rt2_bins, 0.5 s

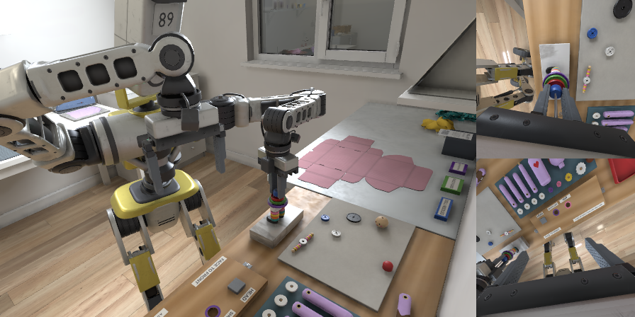R 402 -36 1106, 0 0 -100, 0 -100 0, 110. L 300 245 909, 0 0 -100, 100 5 0, 22. Base. Camera 847 -198 1369, -77 45 -45, 53 85 -6

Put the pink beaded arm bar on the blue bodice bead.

0 128 128 128 128 128 128 0 128 136 133 128 128 128 180 128 128 128
